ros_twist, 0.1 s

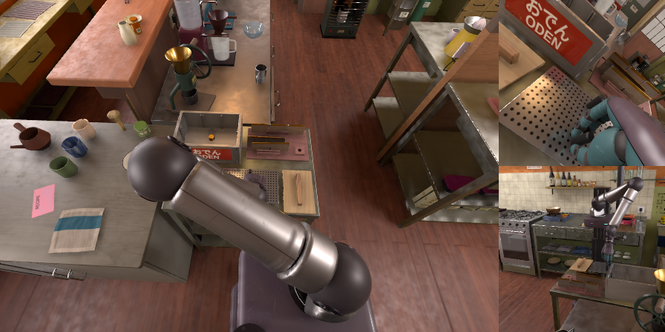R 395 158 35, 0 0 -100, 100 0 0, 7, tips 15 36 124, 24 57 126, 6 57 126, -10 40 63, -21 39 57. Camera 10 156 851, 53 0 -85, 1 -100 0

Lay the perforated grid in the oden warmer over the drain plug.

twist: {linear: {x: 0.001, y: 0.001, z: 0.083}, angular: {x: 0.00, y: 0.00, z: 0.00}}
gripper: {position: 0.000}
thumb: {thumb_x: 0.000, thumb_y: 0.000, thumb_z: 0.000}
index: {index_x: 0.000, index_y: 0.000, index_z: 0.000}
middle: {middle_x: 0.000, middle_y: 0.000, middle_z: 0.000}
ring: {ring_x: 0.000, ring_y: 0.000, ring_z: 0.000}
little: {little_x: -0.003, little_y: 0.001, little_z: -0.011}
